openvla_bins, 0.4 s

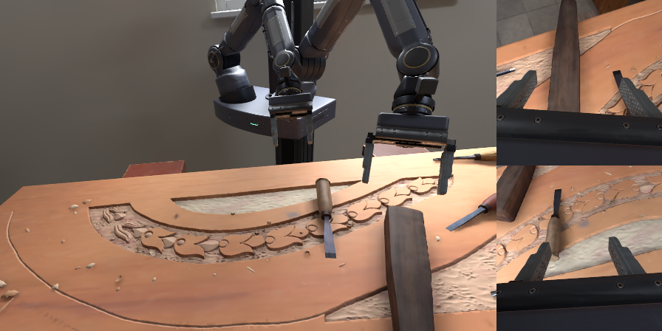R 113 -66 718, 1 94 -33, -99 6 16, 76. L 276 29 504, -21 97 -14, -90 -14 40, 110. Camera 1252, -8 -86 -50

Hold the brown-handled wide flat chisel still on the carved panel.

176 168 114 142 128 135 176 134 174 111 140 124 120 255
